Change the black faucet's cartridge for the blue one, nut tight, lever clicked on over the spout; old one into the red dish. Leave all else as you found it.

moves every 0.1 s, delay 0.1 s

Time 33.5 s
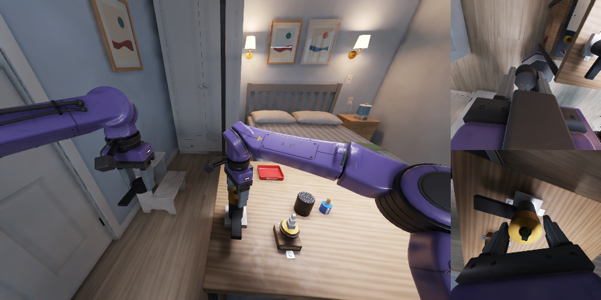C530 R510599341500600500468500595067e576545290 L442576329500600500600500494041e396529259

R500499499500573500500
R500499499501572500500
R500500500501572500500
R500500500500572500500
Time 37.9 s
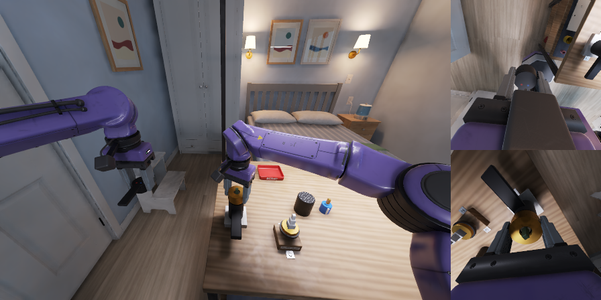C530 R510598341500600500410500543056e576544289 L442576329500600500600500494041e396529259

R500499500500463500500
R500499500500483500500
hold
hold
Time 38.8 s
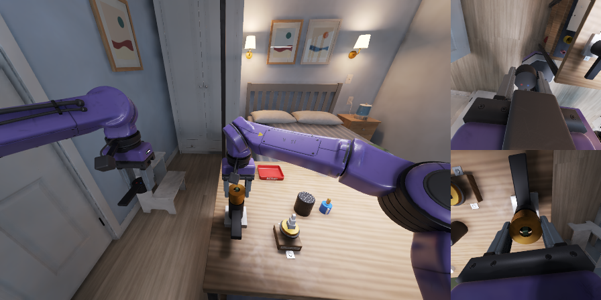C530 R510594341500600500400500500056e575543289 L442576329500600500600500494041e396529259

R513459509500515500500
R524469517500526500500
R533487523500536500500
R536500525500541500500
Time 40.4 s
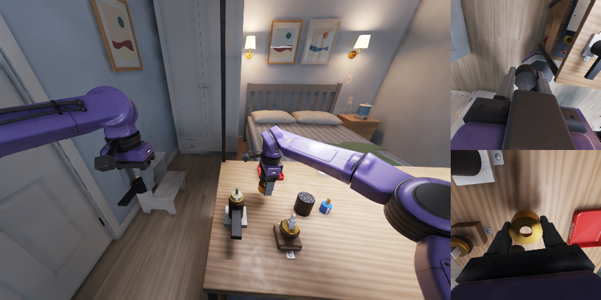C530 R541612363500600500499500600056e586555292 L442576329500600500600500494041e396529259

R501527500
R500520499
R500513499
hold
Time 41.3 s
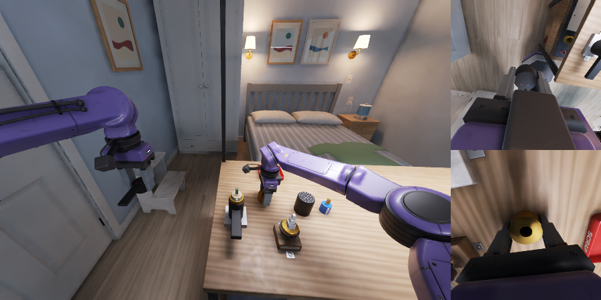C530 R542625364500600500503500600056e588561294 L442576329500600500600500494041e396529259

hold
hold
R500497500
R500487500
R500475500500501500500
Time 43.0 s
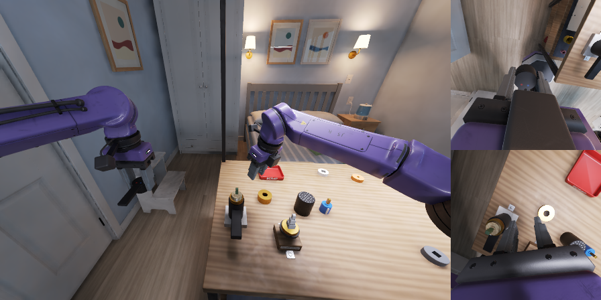C530 R526584354487596523585499553034e592544283 L442576329500600500600500494041e396529259

R464487476511540503500
R465500475510538502500
R473514480508528501500
R483522488505518501500
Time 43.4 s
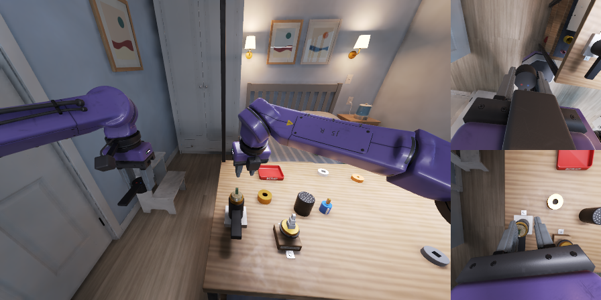C530 R514578347497592538599499510034e586537281 L442576329500600500600500494041e396529259

R493519495
hold
R500504499
hold
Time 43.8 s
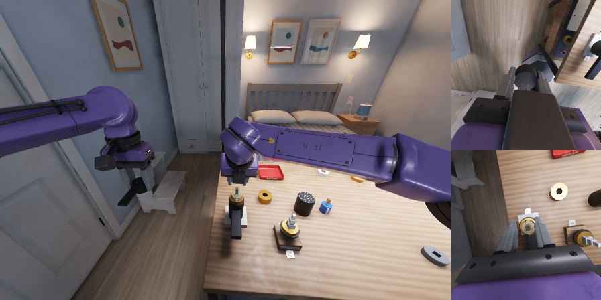C530 R510584343502591542600500494034e583536281 L442576329500600500600500494041e396529259

hold
hold
R500508500
R500515500
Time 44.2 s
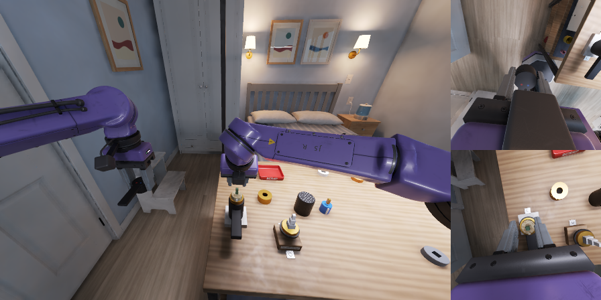C530 R510584343502591542600500494034e583536282 L442576329500600500600500494041e396529259

R500519500
R501517500
R501513500
R501509500
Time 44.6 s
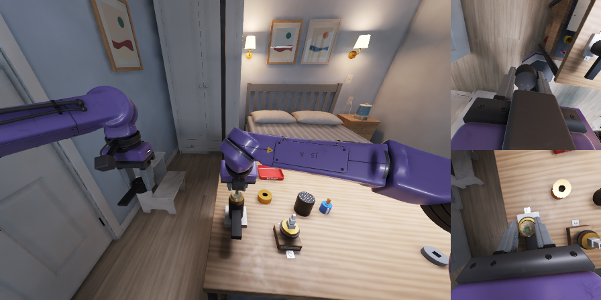C530 R510590343502591542600500494034e584538283 L442576329500600500600500494041e396529259

R500505500
hold
hold
R500500500500500500466
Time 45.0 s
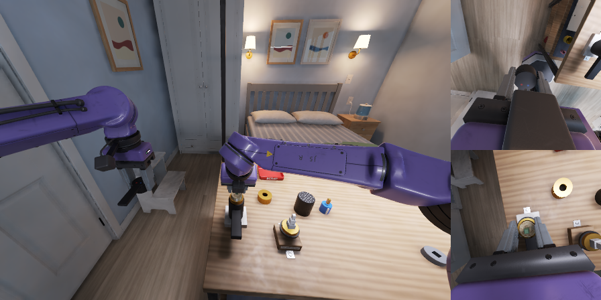C530 R510592343502591542600500494034e584539283 L442576329500600500600500494041e396529259

hold
hold
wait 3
R500494499
R500489499
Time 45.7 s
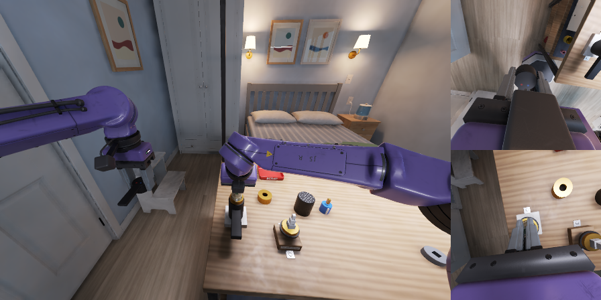C530 R510592343502591542600500494008e584539284 L442576329500600500600500494041e396529259

R500483499
R500476499
R500467499
R501461500
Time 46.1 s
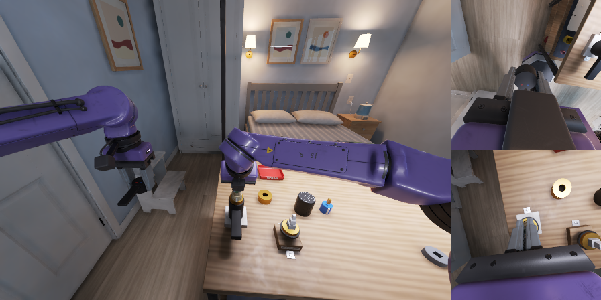C530 R510589343502591541600500494008e584538282 L442576329500600500600500494041e396529258

R507455507
R515464518500499499500
R527483535
R537502548500498500500
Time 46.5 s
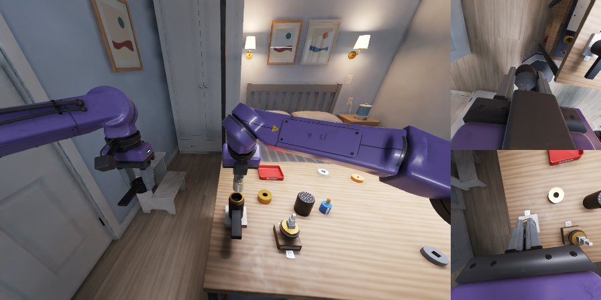C530 R512576346502591542600500495008e583534280 L442576329500600501600500494041e396529259

R544514555500498500500
R547519556500498500500
R548522554500498500500
R547523554501498500500
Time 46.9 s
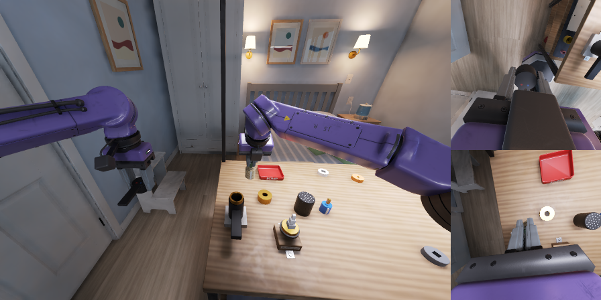C530 R525578362501591541600500497008e585539283 L442576329500600500600500494041e396529259

R547525553501497500500
R548525554
R548525554501498500500
R547525554501498499500
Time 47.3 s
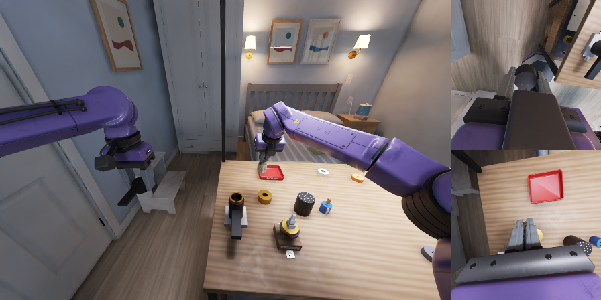C530 R540585380500591542600500500008e586547288 L442576329500600501600500494041e396529259

R541529552501498499500
R533533548
R522534539501499500500
R512530528
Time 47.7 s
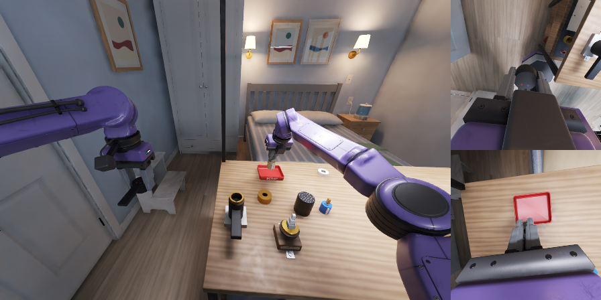C530 R555594398499591542600500502008e578557295 L442576329500600501600500494041e396529259

R504520516
hold
R499503502
hold
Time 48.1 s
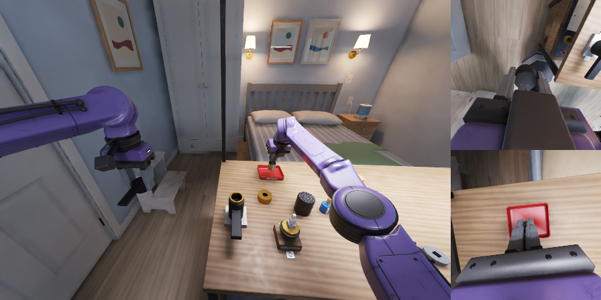C530 R558602405499591542600500503008e567566299 L442576329500600500600500494041e396529259

hold
hold
R499509499
R499516499
R500521499
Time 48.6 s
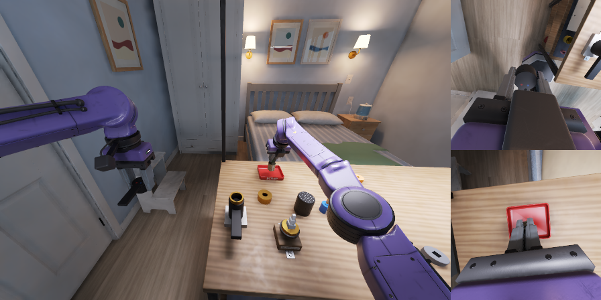C530 R557603405499591542600500503008e567566300 L442576329500600500600500494041e396529259

R501520499
R500517499
R500514499
hold
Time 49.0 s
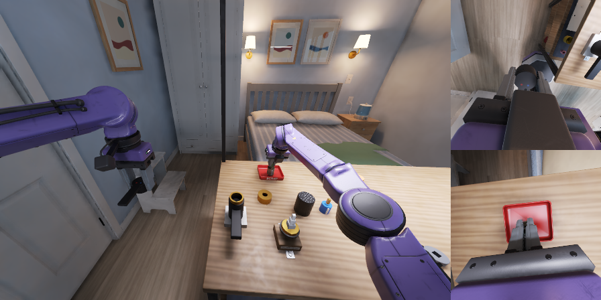C530 R557610405499591542600500503008e572568299 L442576329500600500600500494041e396529259

hold
R500502500
hold
hold
R500502500499500500526
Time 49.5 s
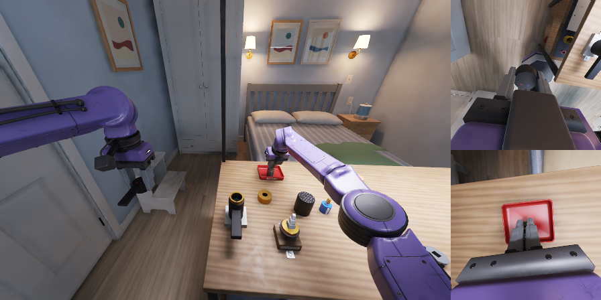C530 R558612405499590543600500502008e573568300 L442576329500600501600500494041e396529259

hold
hold
hold
R500497499
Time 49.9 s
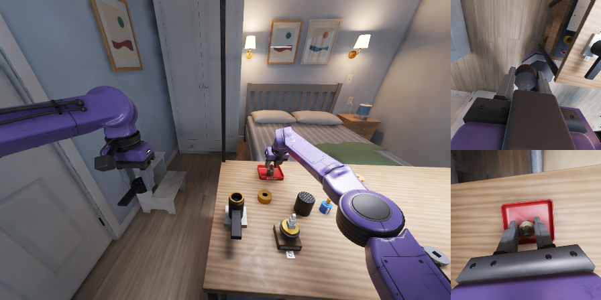C530 R557612405499591542600500503034e572569299 L442576329500600500600500494041e396529259

R500488498
R501476495500499500500
R504465488499495499500
R510461479497489499500
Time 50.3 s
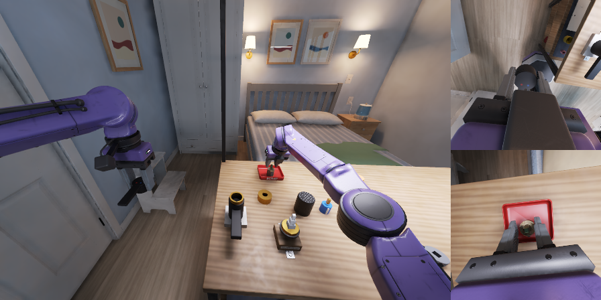C530 R557609405499591542600500503034e572567299 L442576329500600500600500494041e396529259

R519469466494478499500
R529481454490469498500
R535492446488462497500
R538499442487459496500
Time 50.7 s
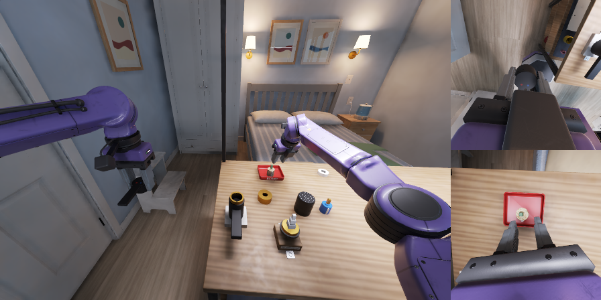C530 R563598395493593536597499523034e585560294 L442576329500600500600500494041e396529259

R539502441488458494500
R539503441489458493500
R540504441489459492500
R541505441490459491500
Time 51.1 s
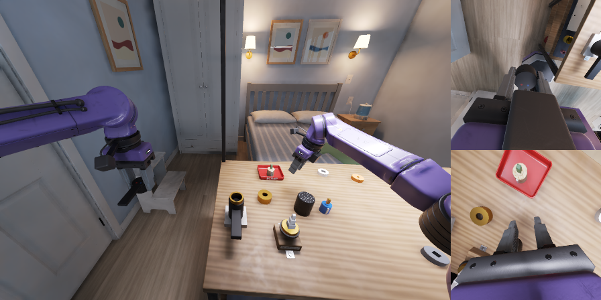C530 R575598377486597518576498564034e601556285 L442576329500600500600500494041e396529259

R542507443491459489500
R541509445493460489500
R535510453494465490500
R528510463496472492500
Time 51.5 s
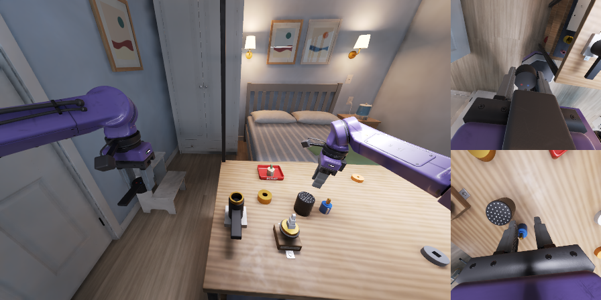C530 R589600358493600504539499592034e612554274 L442576329500600500600500494041e396529259

R517507477497482495500
R509504489498491497500
hold
hold
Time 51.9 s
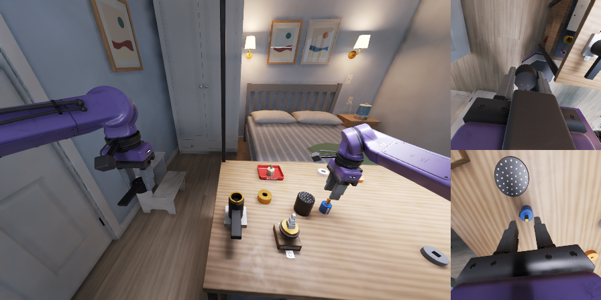C530 R596603349500600500515500599034e617553267 L442576329500600500600500494041e396529259

hold
R501510500
R501520501500501500500
R502527501
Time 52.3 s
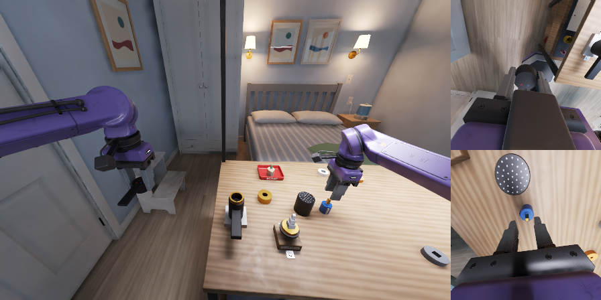C530 R597603348500600500514500599034e617553267 L442576329500600500600500494041e396529259

R502527502501502500500
R501522501
R501514500
R500507500500500500500
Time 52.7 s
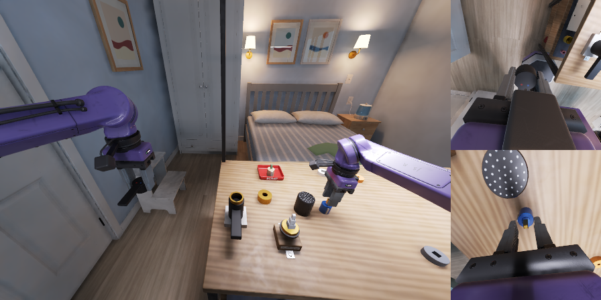C530 R597612349500600500516500599034e619557268 L442576329500600500600500494041e396529259

R500503500
hold
R500500500500500500466
hold
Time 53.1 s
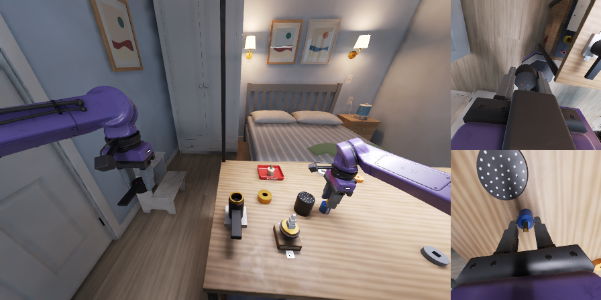C530 R597614349500600500516500599034e619558268 L442576329500600500600500494041e396529259

hold
hold
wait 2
R500487499
R500473499
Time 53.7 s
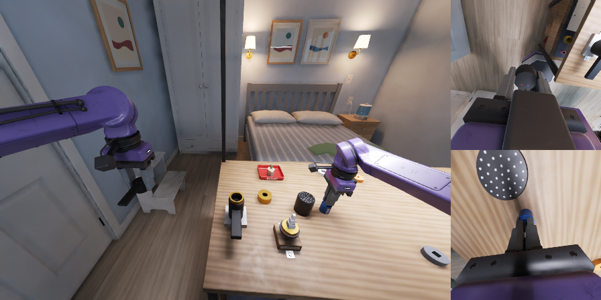C530 R597614349500600500516500599008e619558268 L442576329500600500600500494041e396529259

R499452500500499500500
R496439500500498500500
R482434499
R465439497500498500500
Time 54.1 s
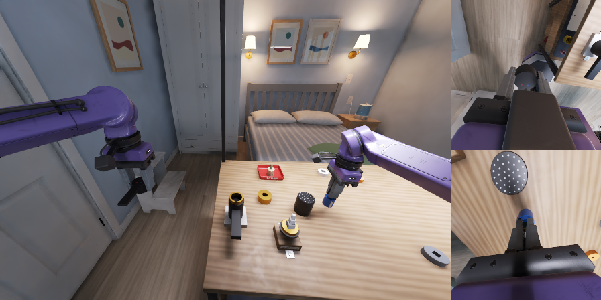C530 R597601349500600500515500599008e617553267 L442576329500600500600500494041e396529259

R445455495500497500500
R432471494
R424483493500497500500
R421488492
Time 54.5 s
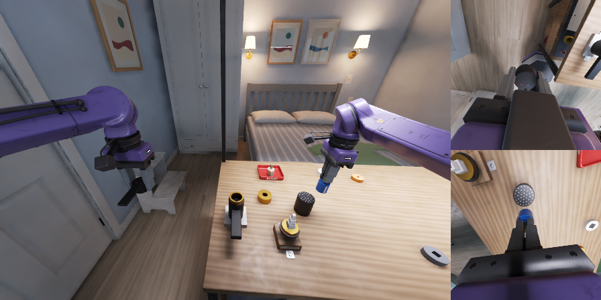C530 R582585348500600500513500599008e609544270 L442576329500600500600500494041e396529259

R420489492499498500500
R420489492500498500500
R420489492500498501500
R420489493500498501500
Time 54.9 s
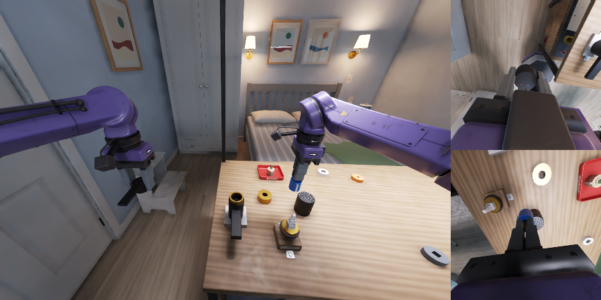C530 R556580345501600500510500599008e599540275 L442576329500600500600500494041e396529259

R420490493500498501500
R421491493500497500500
R425497493
R434504494500498501500
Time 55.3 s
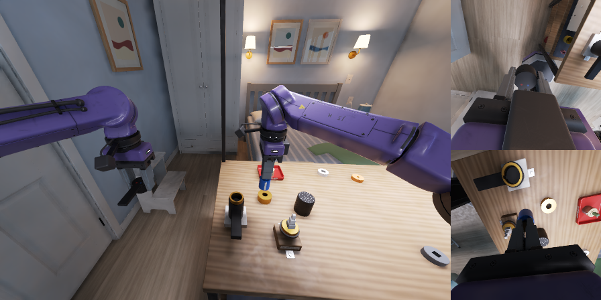C530 R529577343501600500508500600008e584537281 L442576329500600500600500494041e396529259

R453515496
R472522497
R488519499
hold
